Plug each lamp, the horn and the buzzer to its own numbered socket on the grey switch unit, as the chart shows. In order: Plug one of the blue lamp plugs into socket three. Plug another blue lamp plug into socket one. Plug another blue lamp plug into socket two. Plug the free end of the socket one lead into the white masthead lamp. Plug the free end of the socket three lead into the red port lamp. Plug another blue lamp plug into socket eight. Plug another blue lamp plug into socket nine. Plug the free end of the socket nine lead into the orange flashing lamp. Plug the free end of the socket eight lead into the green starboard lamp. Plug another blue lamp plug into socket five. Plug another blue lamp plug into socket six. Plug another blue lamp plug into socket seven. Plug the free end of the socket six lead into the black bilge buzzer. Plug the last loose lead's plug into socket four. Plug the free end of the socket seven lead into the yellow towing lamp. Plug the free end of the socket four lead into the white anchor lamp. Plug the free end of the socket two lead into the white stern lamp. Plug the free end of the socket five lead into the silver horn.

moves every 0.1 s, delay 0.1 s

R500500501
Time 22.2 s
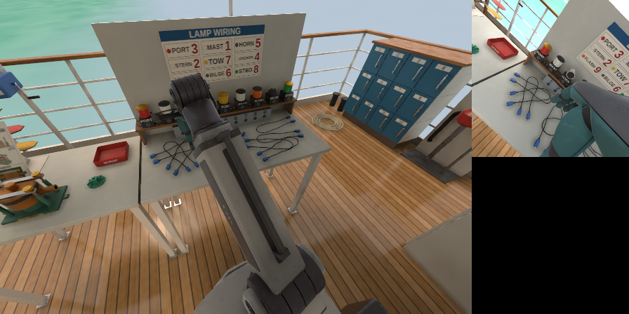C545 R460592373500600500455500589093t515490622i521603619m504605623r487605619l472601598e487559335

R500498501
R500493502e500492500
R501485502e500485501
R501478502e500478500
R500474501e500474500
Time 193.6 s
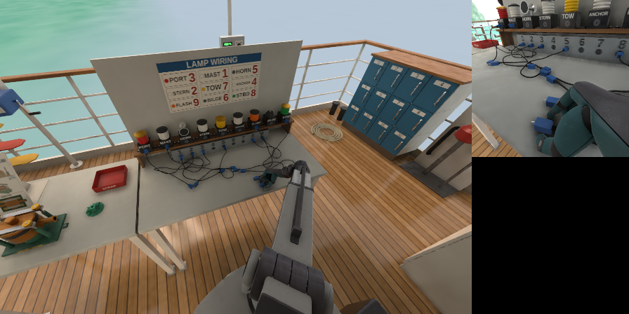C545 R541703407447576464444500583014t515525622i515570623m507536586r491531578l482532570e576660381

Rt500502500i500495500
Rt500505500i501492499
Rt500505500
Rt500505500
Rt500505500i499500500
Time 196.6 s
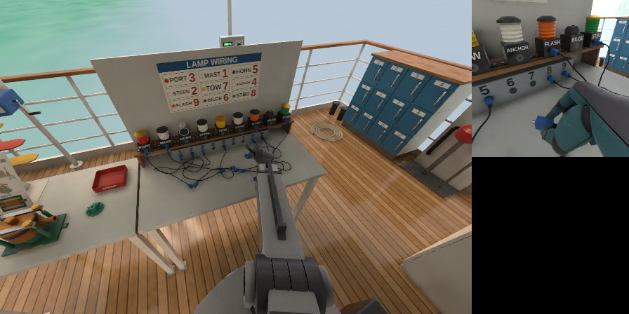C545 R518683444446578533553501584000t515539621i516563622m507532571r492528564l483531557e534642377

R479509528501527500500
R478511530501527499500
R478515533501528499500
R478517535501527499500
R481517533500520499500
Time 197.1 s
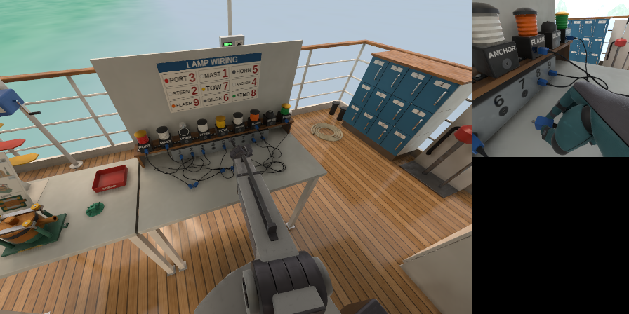C545 R508689460468577555587501549000t515539621i516563622m507532571r492528564l483531557e509646390

R485515528500513499500
R491511520
R495507512
R498503505
hold
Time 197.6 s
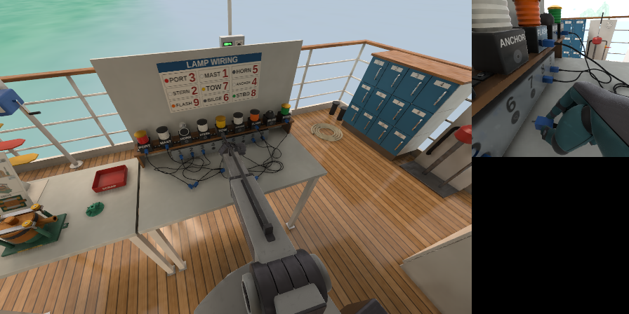C545 R502695471478578559594500535000t515539621i516563622m507532571r492528564l483531557e495653405

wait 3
R501500500
hold
hold
R497501506502504500500
R494502511503507501500
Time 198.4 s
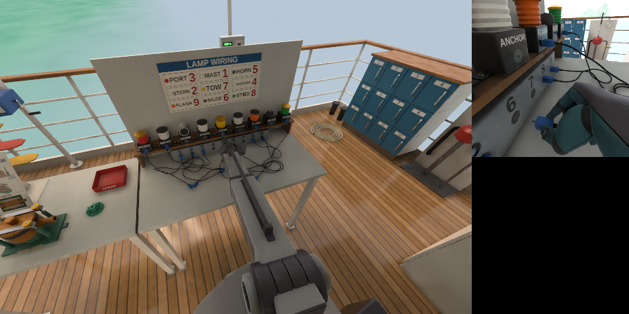C545 R502695471478578559594500535000t515539621i516563622m507532571r492528564l483531557e495653405

R492503514504508501500
R492502513504507501500
R494501511503505501500
R497501509
R498500507
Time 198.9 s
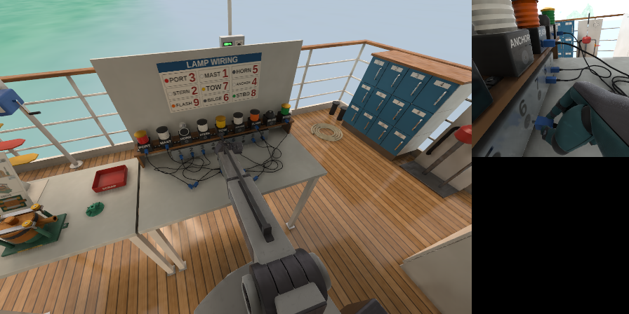C545 R499695477484573566597500523000t514539621i516563622m507532571r492528564l483531557e488656411

R498500505
R498500504
Rt508534480m500500499
R499500503
hold
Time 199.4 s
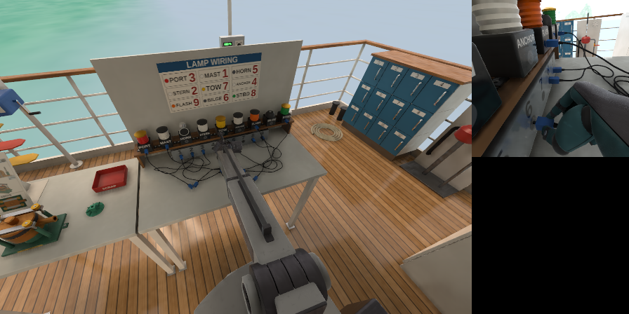C545 R498695479485573566597500523000t513540621i516564622m507532571r492528564l483531557e487656414

hold
hold
R498501503
R497501503
R497501504
R497501506
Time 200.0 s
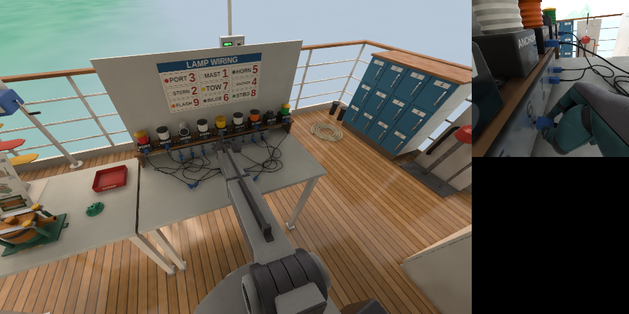C545 R498695479485573566597500523000t513540621i515564622m507532570r492528564l483531557e487656414

R497501506
R496501507
R496501507t510532481
R496502508
R496502509
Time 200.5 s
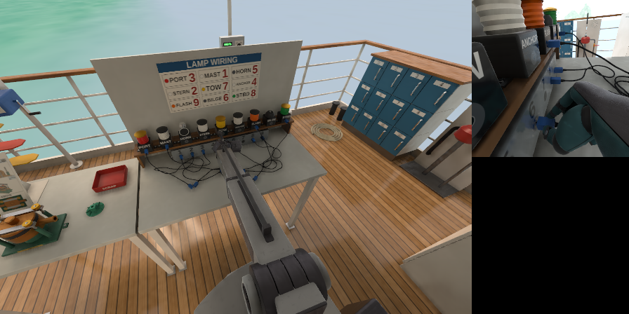C545 R497695481485573566597500522000t512541620i515565623m507532570r492528564l483531557e486656416

R496502509
hold
R498502506
R499502504t508533480
R500502501
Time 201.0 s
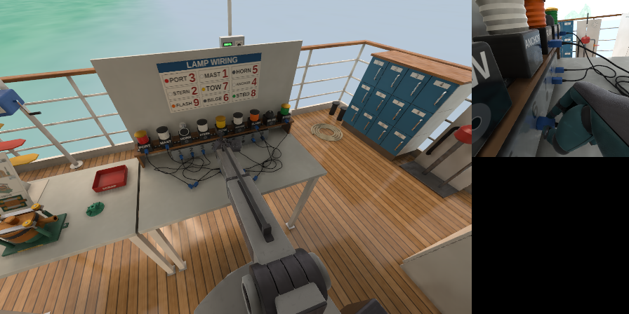C545 R497695482485573566598500522000t512541620i515565623m507532570r492528564l483531557e486656417

R501502500
R501502499
hold
hold
hold
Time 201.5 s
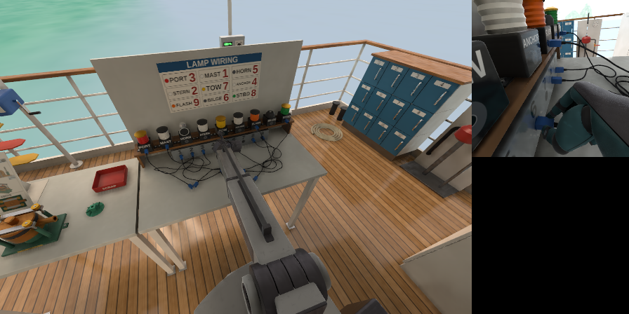C545 R498695481485573566597500523000t513541620i516564623m507532570r492528564l483531557e487656415

Rt503518491i503480494r500500499
R500501501t500501500i500501500r500500501
R500500501t500499500r499500500
R501499500r500500499
R503494495t500500499i500499500r500500499
R506488488500498500500t500500499i500501500
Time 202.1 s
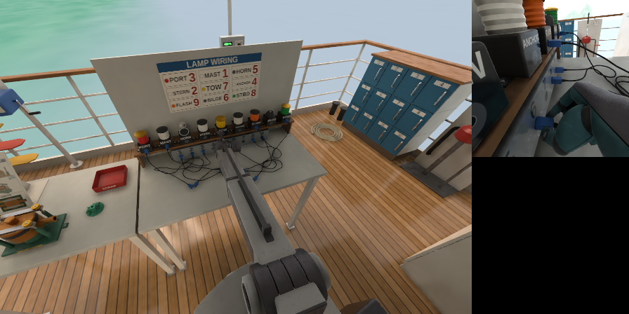C545 R498695480484573566597500523000t513538621i516567623m507532570r492528565l483531557e487656415

R512481478499491500500t501496499i500505500m500500501r500500501
R518478471499483500500t501488501i499508500m500500503r500501506l499501504
R522481468499476500500t501487501i499506500m500502511l500500506
R522485469499471500500i499503500m500502508l500500510
R521489473499470500500t501496501i500499500r499502508l500501507
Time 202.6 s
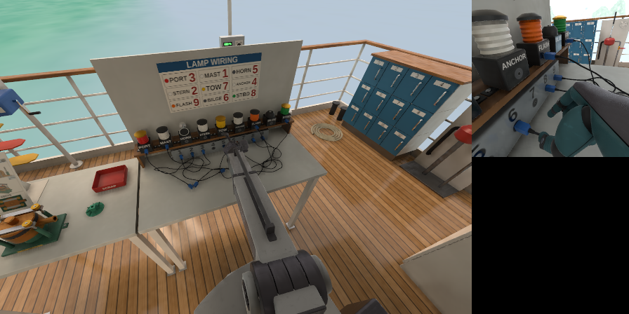C545 R505686467467574558587500549011t514527621i515573623m507533576r492529570l482532561e501647400

R520491477499472499500i500498500m500501506
R520493479499473499500i500497500m500501506l500501502
R519495480500474500500r500501502l500500504
R519497480500473500500m500501503
R521499478499471500500m499501502
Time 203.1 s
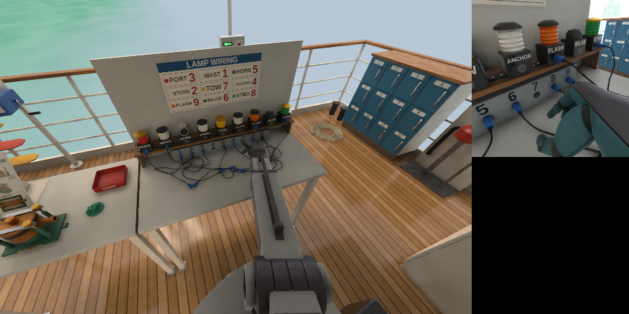C545 R515682453445576535553500585013t515525622i515571623m507535584r491531578l482532569e528642387

R522500476499468500500m499502502
R523502474499467500500
R522505472500470500500m500501501
R518509473500477500500
R512513476499484500500
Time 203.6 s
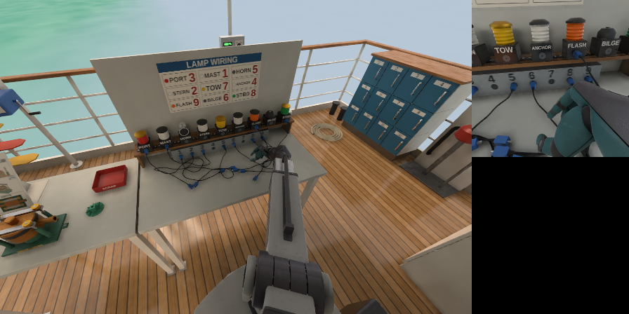C545 R526683438436577503503499600014t515525622i515571623m506537587r492531578l482532570e553643385

R504513484
R499511493
R497506498499499500500
hold
hold
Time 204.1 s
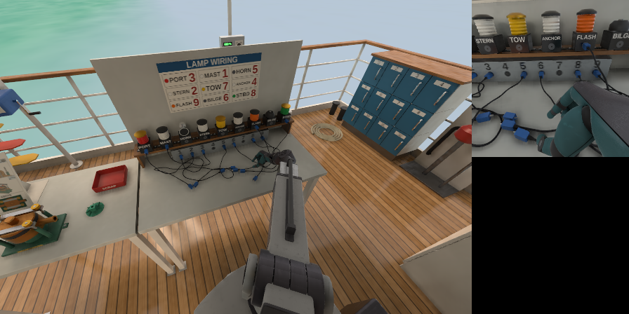C545 R527688432436577496492499600014t515525622i515571623m506537587r492531578l482532570e558647383

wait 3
R499501501
hold
R499500501
hold
hold
R491507500
R481514499500501500500
R475520498500502500500
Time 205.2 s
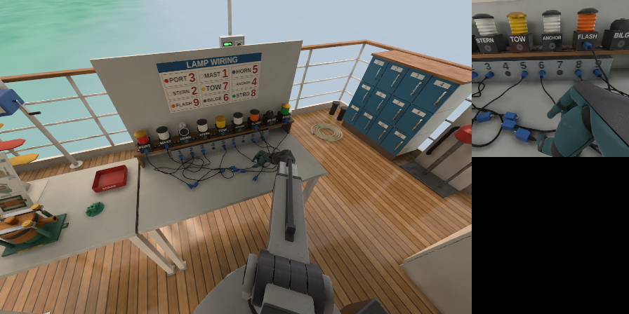C545 R526689432436577495492500600014t515525622i515571623m506537587r492531578l482532570e557647383

R474523498500503500500
R478523499
R485521499
R492515500
R497509500500501500500
